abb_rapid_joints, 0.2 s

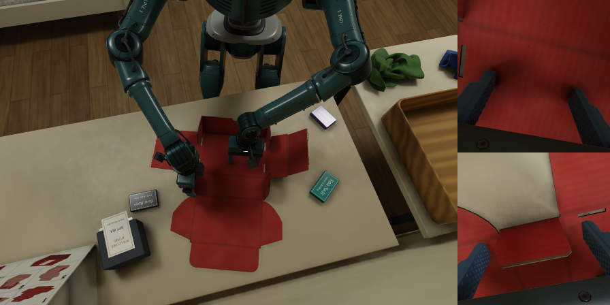R joints 84 17 -108 56 -79 67 -53, 585 -121 47, 1 10 -100, -100 0 -1, 100. L joints 90 11 -122 82 -95 56 -105, 499 38 16, 16 0 -99, 0 -100 0, 80. Torso joints 391. Base. Camera 832 0 896, -38 -2 -92, -8 100 1
T_ROB_R: MoveAbsJ [84.3,17.1,-108.1,55.7,-78.5,66.9,-53.3], vmax, fine, tool0;
T_ROB_R: g_MoveTo 100.0;
T_ROB_L: MoveAbsJ [90.2,10.7,-122.2,81.8,-95.3,55.5,-104.6], vmax, fine, tool0;
T_ROB_L: g_MoveTo 80.0;
Set_torso [391.1];
Set_base [0.0,0.0,0.0];

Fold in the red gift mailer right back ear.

T_ROB_R: MoveAbsJ [84.8,19.2,-108.7,59.9,-79.3,66.1,-51.2], vmax, fine, tool0;
T_ROB_L: MoveAbsJ [88.5,10.4,-123.0,80.5,-96.1,54.2,-104.6], vmax, fine, tool0;
T_ROB_L: g_MoveTo 80.1;
Set_torso [390.2];
Set_base [0.0,-0.1,0.0];
